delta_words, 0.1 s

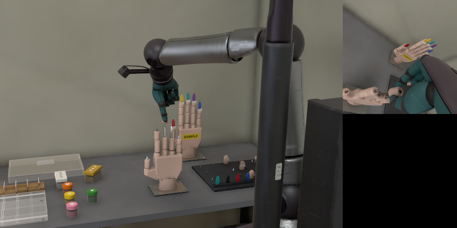R -17 372 1332, 18 98 1, -4 0 100, 6, tips 16 32 125, 16 59 126, 6 45 63, -10 42 56, -22 42 51. Camera 616, 0 27 96, 100 -1 0

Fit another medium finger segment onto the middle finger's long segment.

R left 1 down 6 tipright 1 close 6t501510498i502490497m500500500r500500500l501499500
